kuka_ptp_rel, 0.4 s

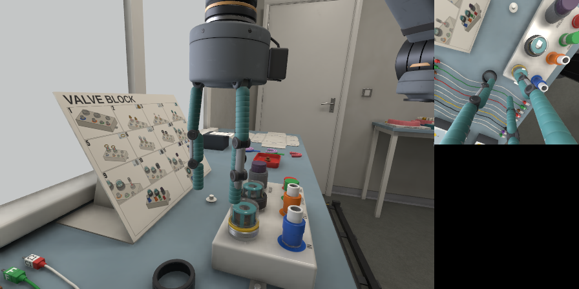R joints 0 -36 42 81 -18 66 -142, 567 257 146, 0 0 -100, -35 -94 0, 57. Torso joints 773. Camera 496 542 269, 27 -94 -22, -96 -28 3

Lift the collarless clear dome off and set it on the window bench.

PTP_REL {A1 6.19, A2 -7.09, A3 -1.24, A4 10.46, A5 3.63, A6 -10.96, A7 12.76}
